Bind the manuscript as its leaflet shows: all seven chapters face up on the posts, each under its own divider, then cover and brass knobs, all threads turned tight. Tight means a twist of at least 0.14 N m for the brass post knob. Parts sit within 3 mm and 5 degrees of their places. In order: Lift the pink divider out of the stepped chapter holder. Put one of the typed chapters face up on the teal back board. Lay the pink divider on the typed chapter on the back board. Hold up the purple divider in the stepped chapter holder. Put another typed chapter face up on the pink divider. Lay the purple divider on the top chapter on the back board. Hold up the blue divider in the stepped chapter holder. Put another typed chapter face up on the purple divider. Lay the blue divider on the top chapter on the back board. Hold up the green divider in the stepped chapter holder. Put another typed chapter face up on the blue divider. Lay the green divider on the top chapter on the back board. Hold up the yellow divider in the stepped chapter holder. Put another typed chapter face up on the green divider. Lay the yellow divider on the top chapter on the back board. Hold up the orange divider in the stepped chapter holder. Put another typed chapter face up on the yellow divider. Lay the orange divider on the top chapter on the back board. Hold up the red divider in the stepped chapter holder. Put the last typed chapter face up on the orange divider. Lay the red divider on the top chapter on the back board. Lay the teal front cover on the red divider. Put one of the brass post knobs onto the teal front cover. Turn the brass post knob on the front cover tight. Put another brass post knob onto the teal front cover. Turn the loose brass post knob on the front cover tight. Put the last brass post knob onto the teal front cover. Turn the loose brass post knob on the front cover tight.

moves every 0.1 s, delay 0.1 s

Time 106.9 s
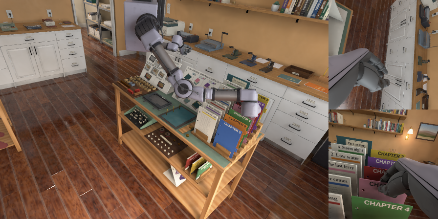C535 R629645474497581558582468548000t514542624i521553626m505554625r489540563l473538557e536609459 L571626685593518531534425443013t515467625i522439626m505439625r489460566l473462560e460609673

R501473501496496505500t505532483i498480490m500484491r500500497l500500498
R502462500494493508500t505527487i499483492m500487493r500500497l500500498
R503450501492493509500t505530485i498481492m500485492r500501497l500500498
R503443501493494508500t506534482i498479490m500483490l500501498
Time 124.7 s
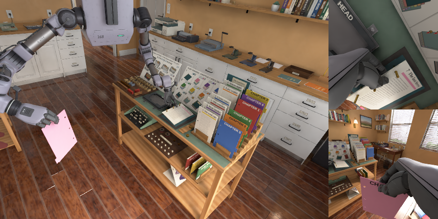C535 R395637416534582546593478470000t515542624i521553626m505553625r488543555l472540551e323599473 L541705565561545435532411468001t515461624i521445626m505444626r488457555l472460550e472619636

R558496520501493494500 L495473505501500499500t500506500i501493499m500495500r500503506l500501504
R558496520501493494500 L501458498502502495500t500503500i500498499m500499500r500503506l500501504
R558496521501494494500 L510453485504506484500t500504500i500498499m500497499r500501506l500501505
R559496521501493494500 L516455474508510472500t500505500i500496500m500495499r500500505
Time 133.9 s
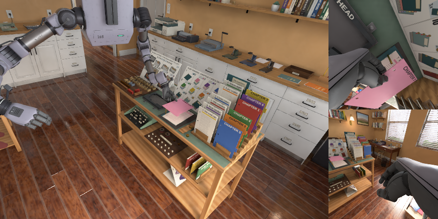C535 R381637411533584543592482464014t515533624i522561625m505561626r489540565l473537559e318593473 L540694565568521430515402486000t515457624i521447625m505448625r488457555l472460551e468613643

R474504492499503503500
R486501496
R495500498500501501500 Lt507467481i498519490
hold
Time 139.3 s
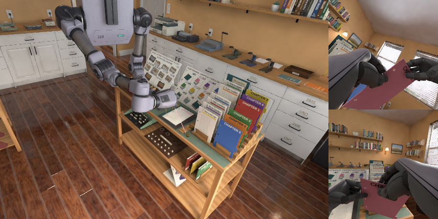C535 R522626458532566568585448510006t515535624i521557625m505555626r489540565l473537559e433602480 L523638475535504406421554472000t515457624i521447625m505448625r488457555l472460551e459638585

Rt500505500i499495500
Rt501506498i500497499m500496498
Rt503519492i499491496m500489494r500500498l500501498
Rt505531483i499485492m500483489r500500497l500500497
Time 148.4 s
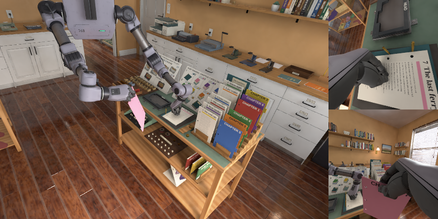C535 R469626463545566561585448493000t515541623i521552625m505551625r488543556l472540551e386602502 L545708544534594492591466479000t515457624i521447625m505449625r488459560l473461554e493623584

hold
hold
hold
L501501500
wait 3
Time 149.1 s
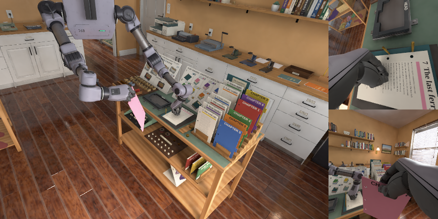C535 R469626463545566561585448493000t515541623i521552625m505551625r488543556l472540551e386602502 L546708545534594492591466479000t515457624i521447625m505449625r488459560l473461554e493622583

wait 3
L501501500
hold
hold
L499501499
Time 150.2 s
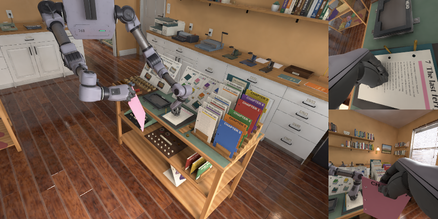C535 R469626463545566561585448493000t515541623i521552625m505551625r488543556l472540551e386602502 L545708543534594492591465479000t515458624i521448625m505449625r488459560l473461554e493623582

L489503489
L490503489
L489503489500500501500i500499500
L488503489
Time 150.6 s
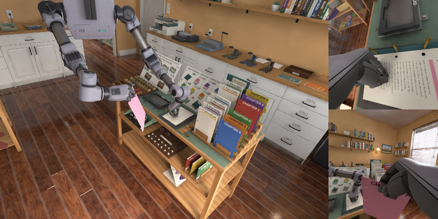C535 R469626463545566561585448493000t515541623i521552625m505551625r488543556l472540551e386602502 L541709539534594492591465479000t514459624i521450625m505450625r488459560l473461554e490624580

L488503489t501496498
L488504489
L488504489t500496498
L488503488i500497501
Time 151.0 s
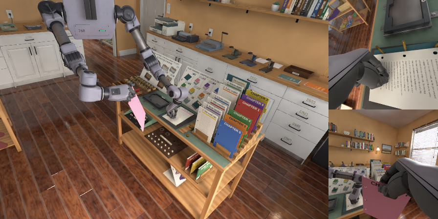C535 R469626463545566561585448493000t515541623i521552625m505551625r488543556l472540551e386602502 L537709534533594493592466479000t514460624i521451624m505450624r488459560l473461554e488625578

Ri499483492m500481487l500501499 L487504488t501496499
L488504490
L490504492t501496498
L493503495
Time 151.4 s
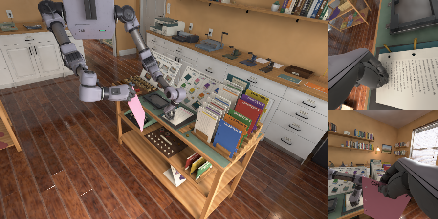C535 R469626463545566561585448493000t515541623i521553625m505550625r488543556l472541551e386602502 L533709530534594493591466479000t514460624i521452624m505450624r488459560l473461554e485626576

L495503497i500495501
hold
Lt500496499
Lt500497499i500496502
L500497500
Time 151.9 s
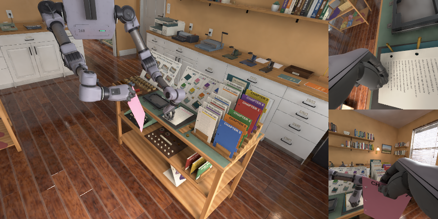C535 R469626463545566561585448493000t515541623i521553625m505550625r488543556l472541550e386602502 L532709529533594492591466479000t514460623i521451623m505451624r488459560l473461554e484626575

L502492501
L506485503500497499500t500500499i500495502m500498501r500500501l500500501
L511478505500492497500t499513502i501486502m500486502r500501503l500501503
L514479509501482495500t499526501i502476501m500480501r500501505l500501504
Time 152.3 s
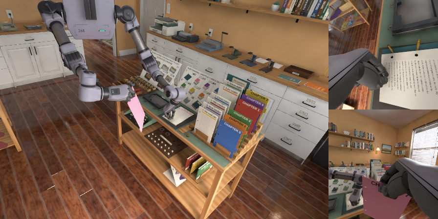C535 R468626463545566561585448493000t515541623i521553625m505550625r488543556l472541550e386602502 L533706529534594493592465480000t514459623i521446626m505450625r488459560l473461555e485626578

L517485513501470492500t500527501i502477500m500479500r500501505l500501504
L519491515501462490500i502484498m500482499
L519494515500461490500t501507500i501493499
L517495514498464492500i500498499
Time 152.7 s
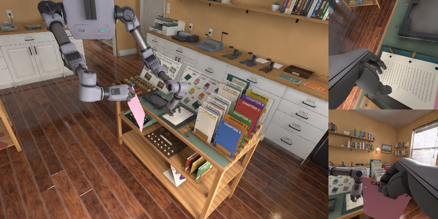C535 R469626463545566561585448493000t515541623i521553625m505550625r488543556l472541550e386602502 L540699535543590509588456515049t513486624i523421626m505425625r489460566l473463559e489626587

L514496512497469493500t501500500
L514497513497470494500i500501500
L515498514496468494500
L517498515494467494500t500499500
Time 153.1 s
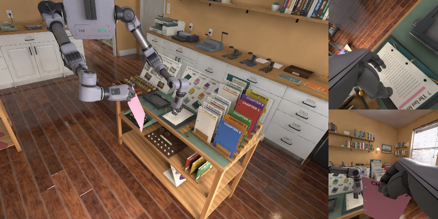C535 R469626463545566561585448493000t515541623i521553625m505550625r488543556l472541550e386602502 L546697540544586526569449550054t514488624i524419625m505420625r489460566l473463559e491624596

L514499514494470495500t501499500
L513500513493471496500
L515501514491470496500
L516501516489470496500
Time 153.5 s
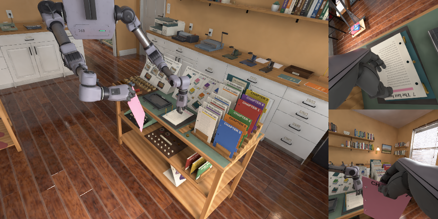C535 R469626463545566561585448493000t515541623i521553625m505550625r488543556l472541550e386602502 L552696547534586539531451582053t515487624i524419626m505420625r489460566l473463560e494622604

L515502516489471497500
L514503516488472498500
L514504516487472499500
L514504517486473500500
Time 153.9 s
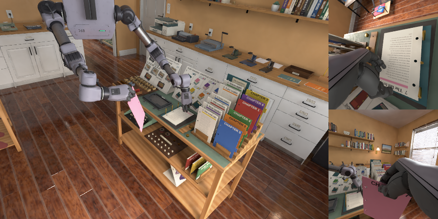C535 R469626463545566561585448493000t515541623i521553625m505550625r488543556l472541550e386602502 L559697553521591537490465593053t515487624i524419626m505420625r489460566l473463560e496618614

L513505518485473500500
L514507519482472501500
L515510522479469503500
L514509521480473503500
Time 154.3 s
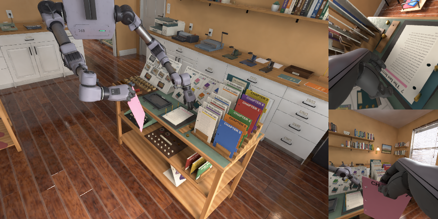C535 R469626463545566561585448493000t515541623i521553625m505550625r488543556l472541550e386602502 L564700560508597521454484587053t515487624i524419626m505420625r489460566l473463560e497614622

L510506515485481502500
L505504508491489501500
hold
hold
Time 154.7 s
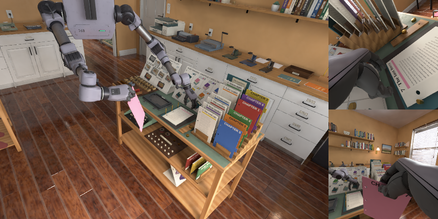C535 R469626463545566561585448493000t515541623i521553625m505550625r488543556l472541550e386602502 L568703566500600500430500572053t515487624i524419626m505420625r489460566l473463560e497613626

hold
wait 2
L499500499
hold
hold
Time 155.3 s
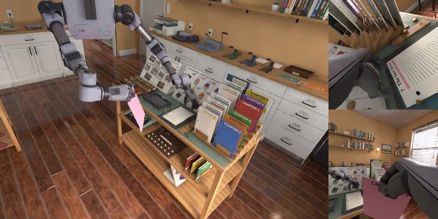C535 R469626463545566561585448493000t515541623i521553625m505550625r488543556l472541550e386602502 L568703566501600500430500571053t515487624i524419626m505420625r489460566l473463560e496613626

hold
L501506500500497500500
L501512500500494500500
L501515500500493500500
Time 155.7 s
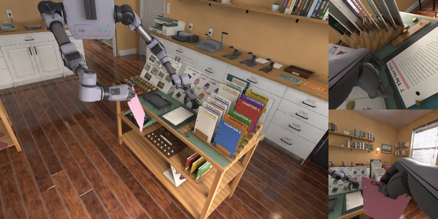C535 R469626463545566561585448493000t515541623i521553625m505550625r488543556l472541550e386602502 L568704566501600500429500570053t515487624i524419626m505420625r489460566l473463560e496614626

L501514500500494500500
Rt504532483i498481491m500482489 L501511500
L499509499
L497505497
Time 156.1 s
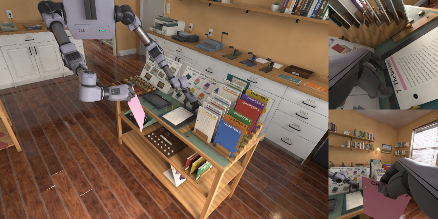C535 R469626463545566561585448493000t515541623i521553625m505550625r488543556l472541550e386602502 L568709566500600500423500564053t515487624i524419626m505420625r489460566l473463560e493618621

L494504495t500499500
L491504493
L490504493t501498500
L490504494
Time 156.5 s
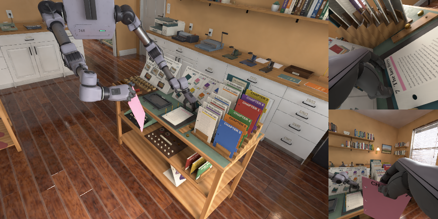C535 R469626463545566561585448493000t515541623i521552625m505550625r488543556l472541550e386602502 L567710564501600500423501564053t514488624i523420626m505420625r489460566l473463560e492619620

L491504493
L491504493t502499501
L492504494
L492504496
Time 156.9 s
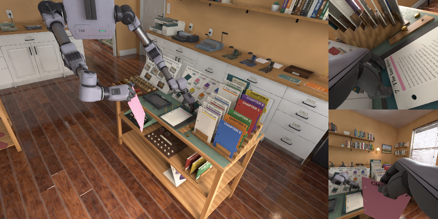C535 R469626463545566561585448493000t515541623i521552625m505550625r488543556l472541550e386602502 L565710561501600500423501564052t514487624i524419626m505420625r489460566l473463560e490620620

L493504496i500500499
Lt503500500
L496504499t504500500i500501499
hold
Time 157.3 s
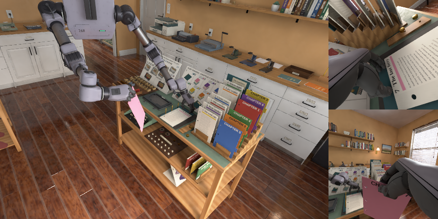C535 R469626463545566561585448493000t515541623i521552625m505550625r488543556l472541550e386602502 L564710560500600500423500564051t513486624i524419625m505420625r489460566l473463560e490621620

Li500501500
L497503499t504501501i500500501
L495502497
L492502495
L490502493
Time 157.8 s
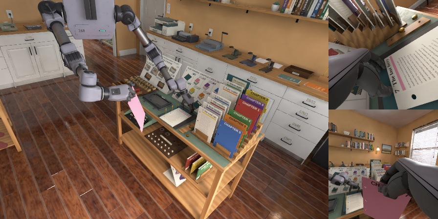C535 R469626463545566561585448493000t515541623i521552625m505550625r488543556l472541550e386602502 L563710560500600500423500564052t515486625i524420625m505420625r489460566l473463560e490621620

L490502492
L489502491t502500499
L490502491
L490502490
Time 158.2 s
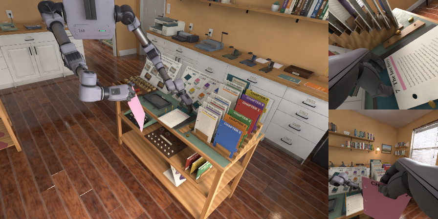C535 R469626463545566561585448493000t515541623i521552625m505550625r488543556l472541550e386602502 L559710556500600500423500564052t516487625i523420625m505420625r489460566l473463560e488622620

L490501490t501501500
L490501491
L490501492t499500500
L492501493t499500500
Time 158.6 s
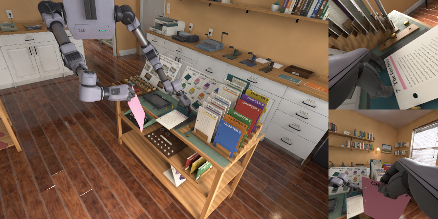C535 R469626463545566561585448493000t515541623i521552625m505550625r488543556l472541550e386602502 L556710553501600500423500564052t517487624i523420625m505420625r489460566l473463560e485624619

L494501495t498498500i500502500m500501500
L498496498t499495500i500505500m500505500
L501490501t499491500i499509500m500508500
L502479502t500489500i499510500m500510500
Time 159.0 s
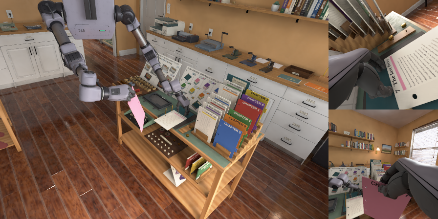C535 R469626463545566561585448493000t515541623i521552625m505550625r488543556l472541550e386602502 L553709551500600500423500564049t515485624i523422625m505421625r489460566l473463560e484625619

L499471501502502499500t500490500i499511500m500511500
L491473497506509496500t500491500i499505500m500506500
L483480494510518492500t500498500i500505500m500504500
L475488492515526489500t500497500m500503500
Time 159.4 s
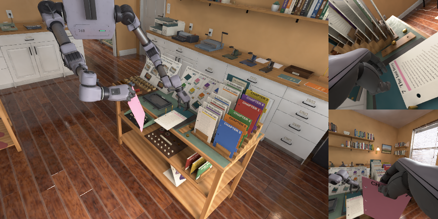C535 R469626463545566561585448493000t515541623i521552625m505550625r488543556l472541550e386602502 L552699551503600504427500568024t515473624i522434626m505434625r489460566l473463560e487620626

L470492491518532486500t501495499i500504499m500503499r500500499
L468495490519534485500t502480494i499511497m500509497r500500497l500500498
L468496490519534485500t500499500i500499500m500501500r500499500l500499500
L473497492517529487500t500496499i500502500m500502500r500499500l500500499
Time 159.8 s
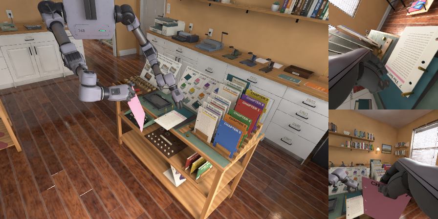C535 R469626463545566561585448493000t515541623i521552625m505550625r488543556l472541550e386602502 L542695548528594520461492592010t516464623i522440624m505439624r489460565l473463559e481623628

L478498493515525489500t499510503i500494501m500496502r500500502l500500501
L476499493515526488500
L473499492516529486500
L471500492517530486500
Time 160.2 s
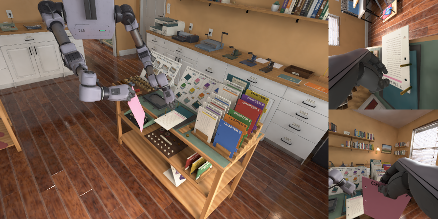C535 R469626463545566561585448493000t515541623i521552625m505550625r488543556l472541550e386602502 L532693545554581524496474597015t515468624i522438625m505438625r489460566l473462559e470628626

L474500493517528486500
L477501493515526487500
L476502493515526487500
L474503493517528486500
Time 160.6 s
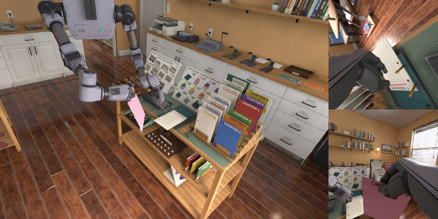C535 R469626463545566561585448493000t515541623i521552625m505550625r488543556l472541550e386602502 L522692542577562513526450583018t515470624i522436625m505437625r489460566l473462559e455633623

L473504492518530485500
L475504492517527486500
L479504494515524488500
L479504493515525487500
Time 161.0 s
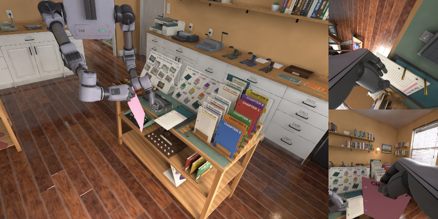C535 R469626463545566561585448493000t515541623i521552625m505550625r488543556l472541550e386602502 L511693538589544492541427554018t515470624i522436625m505437625r489460566l473462559e440635619

L475506492518529485500
L471508491520531483500
L471510490521532482500
L477514493518528485500
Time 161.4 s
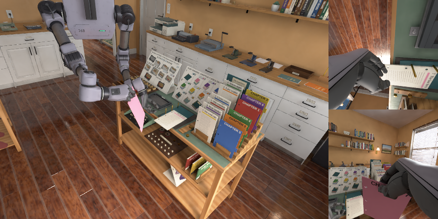C535 R469626463545566561585448493000t515541623i521552625m505550625r488543556l472541550e386602502 L501695534589530465537409517018t515470624i522436625m505437625r489460566l473462559e427634616

L483520496515522488500
L493526501509513493500
L501528503503506497500
L505525504
